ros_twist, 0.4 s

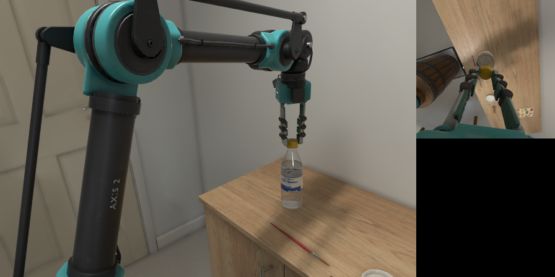R 854 93 269, 0 1 -100, 86 -50 0, 30. Camera 204 -465 623, 51 78 -37, 81 -58 -9

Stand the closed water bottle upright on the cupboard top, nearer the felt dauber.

twist: {linear: {x: 0.117, y: -0.166, z: -0.006}, angular: {x: 0.00, y: 0.00, z: 0.00}}
gripper: {position: 0.001}
